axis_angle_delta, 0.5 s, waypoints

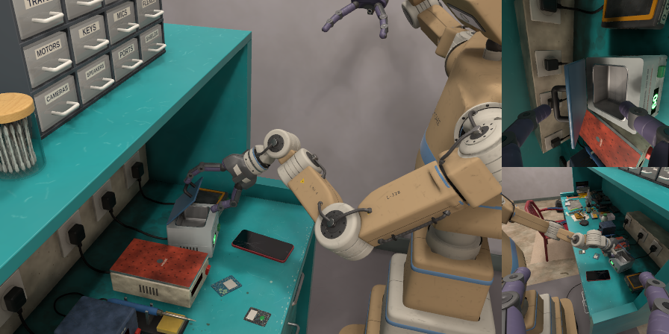R 315 -180 496, 21 85 -49, 96 -26 -5, 126, tips 0 -74 146, 0 74 147. L 603 138 159, 77 14 -62, -61 -11 -79, 81, tips 0 49 146, 0 -49 146. Camera 219 1074 830, 23 -83 -51, -96 -28 1

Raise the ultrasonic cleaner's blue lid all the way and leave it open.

right position: 0.0 0.0 0.0; rotation: -0.67 -0.73 0.10 0.1
left position: 5.9 1.1 3.6; rotation: 0.13 -0.99 0.01 2.4; gripper: 8.1; thumb: 0.0 0.0 0.0; index: 0.0 0.1 0.0
